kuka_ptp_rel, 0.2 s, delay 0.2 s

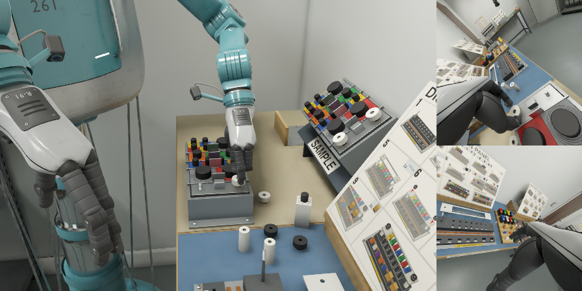R joints 31 26 -17 109 23 -93 23, 507 -253 272, 0 0 -100, 100 0 0, 96, tips 15 -12 123, 21 106 124, 4 106 125. L joints 28 42 -57 105 36 -49 17, 413 148 98, -1 0 -100, -79 62 0, 16, tips 16 -25 124, 15 -69 126, 7 -44 68. Torso joints 502. Base. Camera 814 -390 512, -57 68 -46, 77 64 -1

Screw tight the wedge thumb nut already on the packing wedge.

L: PTP_REL {A1 -3.54, A2 -8.75, A3 3.46, A4 -0.60, A5 -14.14, A6 -13.85, A7 15.37}
L: GRIP(17.1)
L: SET_middle({middle_x 0.1, middle_y 0.2, middle_z 1.0})
